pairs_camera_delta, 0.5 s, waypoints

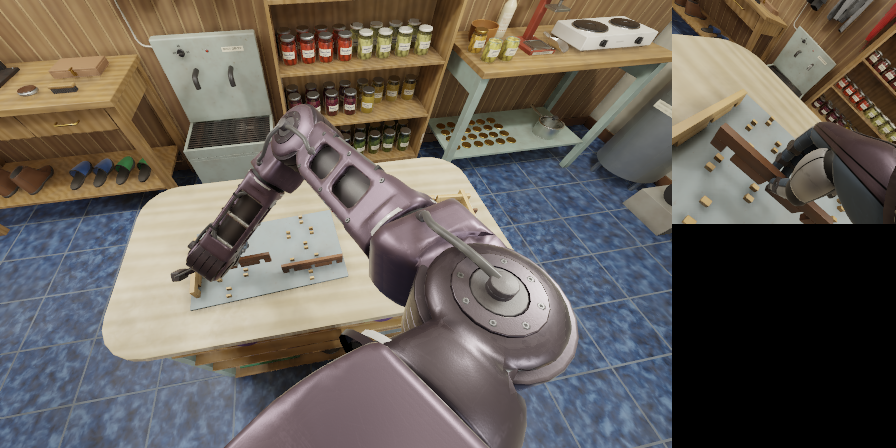R -254 88 656, 0 58 82, -23 -79 56, 3, tips 12 30 104, 20 46 105, 5 46 105, -8 34 49, -17 32 45. Base. Head -44 55. Camera 680, 0 -58 -82

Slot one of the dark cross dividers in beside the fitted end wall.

position x=+97 y=-57 z=-3 rotation rx=-0.1 ry=+9.7 rz=+13.3 grip=-3 thumb thumb_x=+2 thumb_y=+18 thumb_z=-7 index index_x=-2 index_y=-10 index_z=-4 middle middle_x=-1 middle_y=-9 middle_z=-4 ring ring_x=+0 ring_y=+0 ring_z=+0 little little_x=+0 little_y=+0 little_z=+0 | base forward=+0 left=+0 turn_left=+0.0 | head pan=+0.1 tilt=+0.0
